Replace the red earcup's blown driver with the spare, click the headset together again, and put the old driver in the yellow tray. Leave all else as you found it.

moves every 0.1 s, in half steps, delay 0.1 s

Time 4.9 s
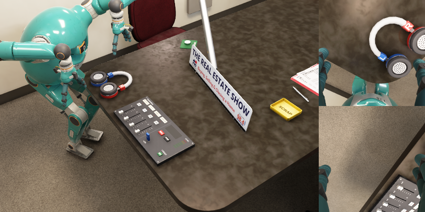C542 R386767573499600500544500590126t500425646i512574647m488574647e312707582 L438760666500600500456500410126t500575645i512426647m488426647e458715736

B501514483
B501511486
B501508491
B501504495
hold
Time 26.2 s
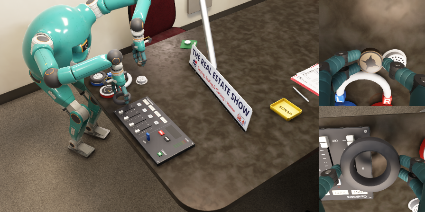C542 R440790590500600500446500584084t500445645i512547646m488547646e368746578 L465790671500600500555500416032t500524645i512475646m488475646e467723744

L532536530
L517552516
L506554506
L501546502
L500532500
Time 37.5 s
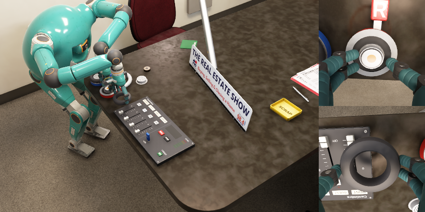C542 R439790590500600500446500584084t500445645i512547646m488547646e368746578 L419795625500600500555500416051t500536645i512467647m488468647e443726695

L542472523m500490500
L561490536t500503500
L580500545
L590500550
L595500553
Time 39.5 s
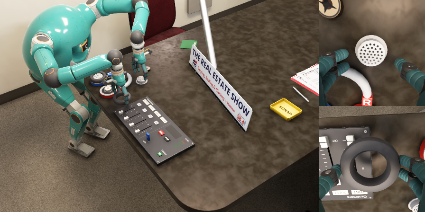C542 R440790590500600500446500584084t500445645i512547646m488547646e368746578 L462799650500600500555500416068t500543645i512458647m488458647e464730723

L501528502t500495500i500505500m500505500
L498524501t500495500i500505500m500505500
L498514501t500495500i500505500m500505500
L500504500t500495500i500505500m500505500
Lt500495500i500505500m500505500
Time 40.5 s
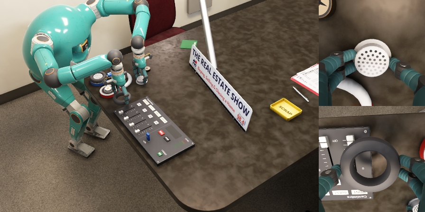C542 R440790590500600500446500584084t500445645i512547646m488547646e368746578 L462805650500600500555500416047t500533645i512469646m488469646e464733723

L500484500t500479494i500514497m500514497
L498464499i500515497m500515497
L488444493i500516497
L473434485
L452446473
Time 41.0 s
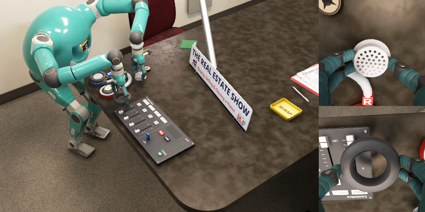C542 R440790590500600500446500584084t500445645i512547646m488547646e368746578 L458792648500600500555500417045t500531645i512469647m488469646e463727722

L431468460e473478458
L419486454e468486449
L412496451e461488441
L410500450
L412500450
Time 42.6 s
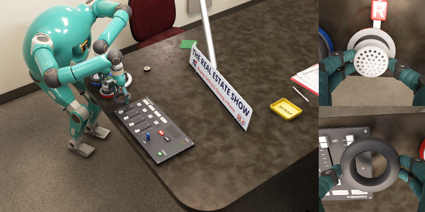C542 R440790590500600500446500584084t500445645i512547646m488547646e368746578 L418794625500600500555500416045t500531645i512469647m488469646e442726694

L500520500
L500520500
Rt500551489i500461491m500460492 L502516499
L502514499
L500512500
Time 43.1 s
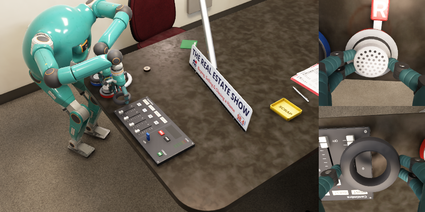C542 R440790590500600500446500584084t500445645i512547646m488547646e368746578 L419798625500600500555500416045t500531645i512469647m488469646e442729694

L500508500
hold
hold
Lt500485497i500512498m500512498
L500502500t500495499i500504499m500504499
Lt500501500i500499500m500499500
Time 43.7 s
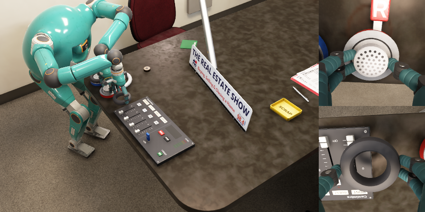C542 R440790590500600500446500584084t500445645i512547646m488547646e368746578 L419800625500600500555500416046t500532645i512469647m488469647e442729694

L500500500t500502500i500498500m500498500
L500484500t500503500i500497500m500497500
L500464500t500504500i500496500m500496500
L501438502t500508500i500492500m500492500
L502422508
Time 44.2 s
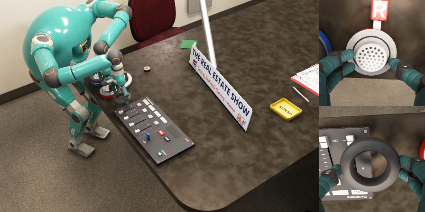C542 R440790590500600500446500584084t500445645i512547646m488547646e368746578 L419792625500600500555500416057t500538645i512463647m488464647e442725695

L505414517
R499500502 L511414530
R490500516 L516422547
R478500532 L524434564
R463500551e479492492 L528452579e539462574
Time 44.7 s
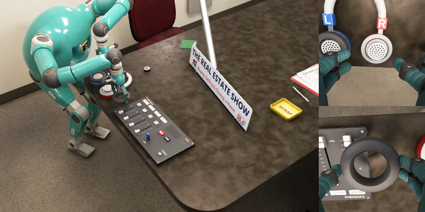C542 R437790594500600500446500584084t500445645i512547646m488547646e366747577 L422770635500600499555499416066t500542645i512459647m488459647e447713706

R452500569 L532468591
R443500582 L533482596
R442502584 L535494600
R447502579 L535500602502500501500
R452502569 L535500602
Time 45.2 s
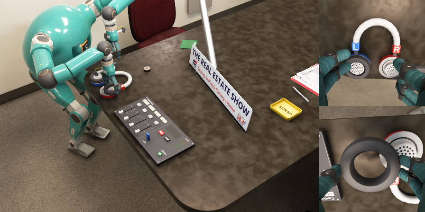C542 R421790617501600500446500584084t500445645i512547646m488547646e361746575 L432766665500600499555499416066t500542645i512459647m488459647e459709731

R462510553 L535500600e523500604
R472518540 L535500600
R486522523 L537498600
R497522509 L537500602
R499516502 L535500602
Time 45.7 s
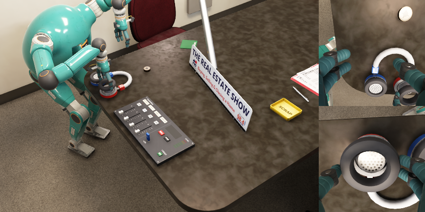C542 R416794625500600500446500584084t500445645i512547646m488547646e362748575 L441766690500600499555499416066t500542645i512459647m488459647e463712761

L535500600e484514612
L534498598
L532498593
L528500579
L524500564
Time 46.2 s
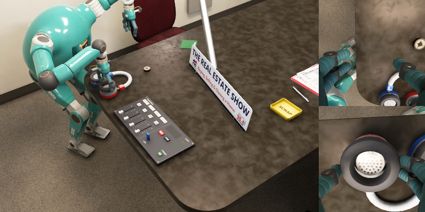C542 R416795625500600501446500584084t500445645i512547646m488547646e362748575 L450766716500600500555500416066t500542645i512459647m488459647e456717790

L516500545
L511500528
L506500513
L501500504
hold
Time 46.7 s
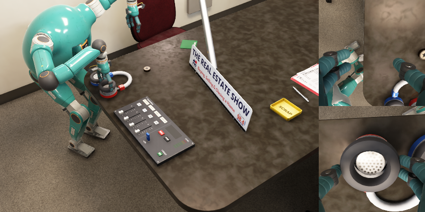C542 R416795625500600500446500584084t500445645i512547646m488547646e362748575 L452766724500600500555500416066t500542645i512459647m488459647e453719797

hold
R502510501
R503520503
R502520501
R500516500
R500514500
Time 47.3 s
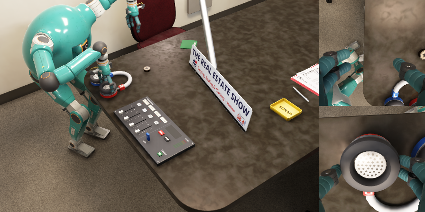C542 R417799625500600500446500584084t500445645i512547646m488547646e362750575 L452766724500600500555500416066t500542645i512459647m488459647e453719797

R500512500
hold
R500502500
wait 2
R500510500
R500516500
R500522500
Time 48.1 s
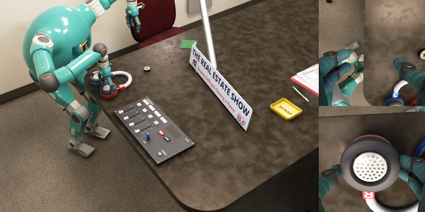C542 R417801625501600500446500584084t500445645i512547646m488547646e362751575 L452766724500600500555500416066t500542645i512459647m488459647e453719797

R500528500
R500532500
R500536500
R500536500
R500532500
R500522500
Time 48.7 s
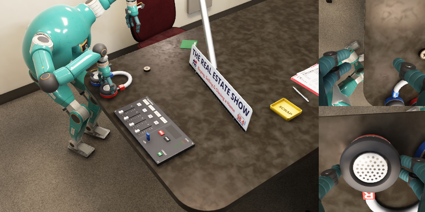C542 R417801625501600500446500584084t500446645i512547645m488547646e362751575 L452766724500600500555500416066t500542645i512459647m488459647e453719797

R500512500e502496501
R500502500
R500494500 L502500499
R500494500
hold
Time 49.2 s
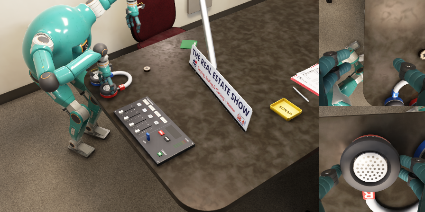C542 R417800625500600500446500584084t500446645i512547646m488547646e362750575 L452766724500600500555500416066t500542645i512459647m488459647e453720797

hold
hold
R500500500t500527499i500479499m500479499
R500502500t500499500i500500501m500500501
Rt500498500i500501500m500501500
R500502500t500497500i500502500m500502500
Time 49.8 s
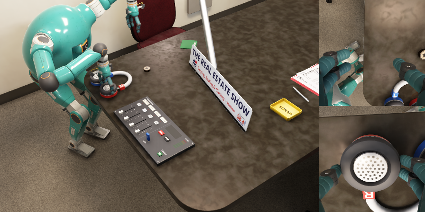C542 R417801625500600500446500584090t500443645i512550646m488550647e362750575 L452766724500600500555500416066t500542645i512459647m488459647e453719797

Rt500498500i500503500m500503500
R500498500t500495500i500508500m500507500
R500484500t500493500i500510500m500510500
R500470500t500497501
R498468501i500504500
R498474501t500502500i500501500
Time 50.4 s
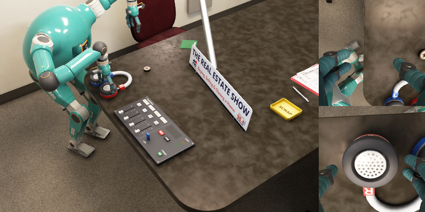C542 R417796625500600500446500584105t500437645i512560646m488559647e362748575 L452766724500600500555500416066t500542645i512459647m488459647e453719797

R500486500
Rt500501500
hold
hold
R506490506t500509500i500491500m500492500
R513482515t500512500i500487500m500489500
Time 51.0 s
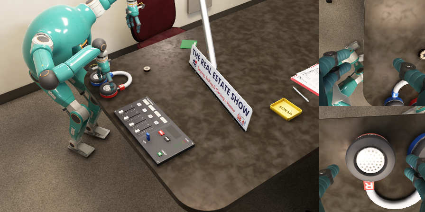C542 R417794625500600500446500584104t500439645i512560646m488560647e363747576 L452766724500600500555500416066t500542645i512459647m488459647e453719797

R527486527i500487500m500489500
R544496541t500506500i500487500m500489500
R562500559t500504500i500489500m500488500
R571500570t500505500i500495500m500490500e588488555
R575498575t500507500i500496500m500495500e583474560
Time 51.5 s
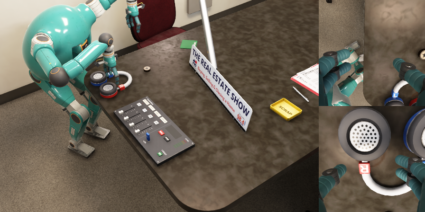C542 R431791638499600500446499584071t500453646i512540646m488541647e381746585 L452766724500600500555500416066t500542645i512459647m488459647e453719797

R578498577t500508500m500497500e582482569
R578500577t500507500i500490499m500492499
R577500575t500502500i500499500m500499500
R577500575t500510499i500493500m500493499
R575500573t500501500i500504501m500503500
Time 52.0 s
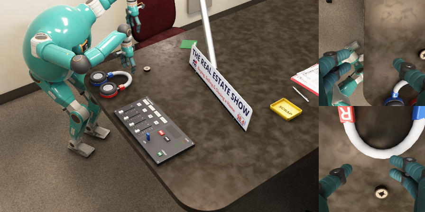C542 R450791657499600500446500584058t500460646i512535646m488536646e401743606 L452766724500600500555500416066t500542645i512459647m488459647e453719797

R567500568t500499500
R557502558i500504500
R547516544
R535528533
R520530519
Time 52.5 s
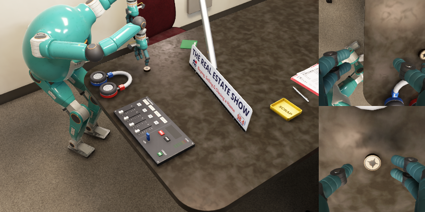C542 R466794673500600500446500584059t500461645i512538647m488538646e411744626 L452766724500600500555500416066t500542645i512459647m488459647e453719797

R506526506
R500516500
hold
hold
hold
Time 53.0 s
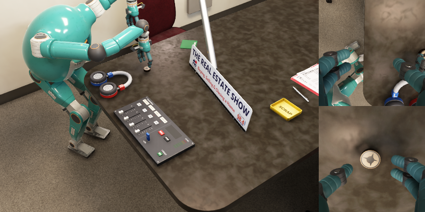C542 R468798674500600500446500584059t500461645i512538647m488538646e411746626 L452766724500600500555500416066t500542645i512459647m488459647e453719797

R502510499t500505500i500495500m500495500
R503522497
R503534497t500505500i500495500m500495500
R503536497t500505500i500495500m500495500
R503530497t500505500i500495500m500495500
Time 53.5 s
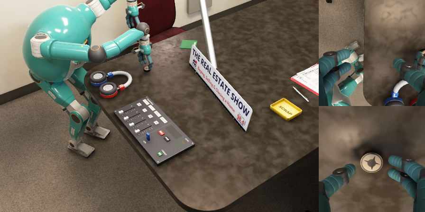C542 R469805674500600500446500584047t500468645i512532647m488532646e411749626 L452766724500600500555500416066t500542645i512459647m488459647e453719797

R501520498t500505500i500495500m500495500
R500510500t500505500i500495500m500495500
Rt500505500i500495500m500495500
Rt500505500i500495500m500495500
Rt500505500i500495500m500495500
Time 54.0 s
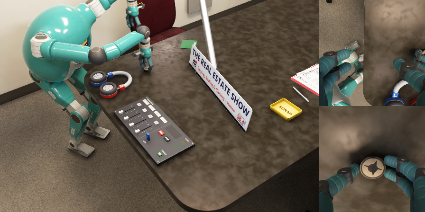C542 R469807674500600500446500584034t500474646i512525647m488525647e411751626 L452766724500600500555500416066t500542645i512459647m488459647e453719797

Rt500503499i500498499m500498499
Rt500510497i500493498m500494498
Rt500516494i500488496m500489496
R500498500t500518493i500487496m500487496
R500484500t500517494i500486496m500487496
R498466501
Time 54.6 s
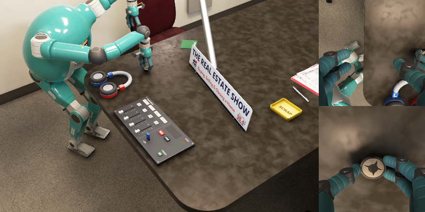C542 R469806674500600500446500584031t500476645i512525646m488525646e411750626 L452766724500600500555500416066t500542645i512459647m488459647e453719797

R494444495
R487430491
R468432478
R448444466
R432462454
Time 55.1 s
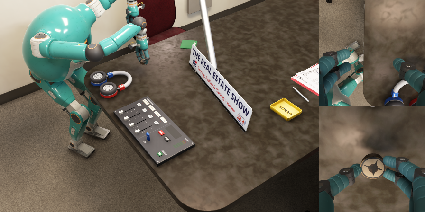C542 R462789669501600500446500584031t500476645i512525646m488525646e408742618 L452766724500600500555500416066t500542645i512459647m488459647e453719797

R423478446
R418484443
R416484444e441474422
R416484444e437464429
R416484444
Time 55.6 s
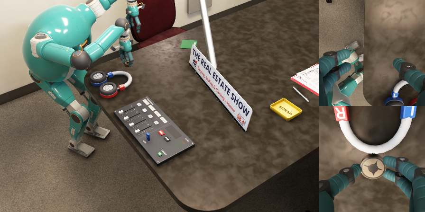C542 R440784654501600500446500584031t500476645i512525646m488525646e393737597 L452766724500600500555500416066t500542645i512459647m488459647e453720797

R416484444
R418486443
R421486445
R426486449
R437486458
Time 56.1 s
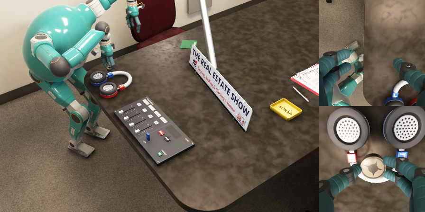C542 R417779639501600501446500584031t500476645i512525646m488525646e372735581 L452766724500600500555500416066t500542645i512459647m488459647e453720797

R450490467
R465494475
R478496484
R489498493
hold
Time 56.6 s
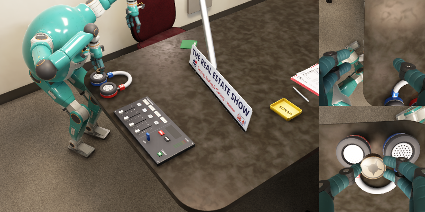C542 R408778633500600501446500584031t500476645i512525646m488525646e362733577 L452766724500600500555500416066t500542645i512459647m488459647e453719797

R500500500498500501500
hold
E498500
E482502
E453505
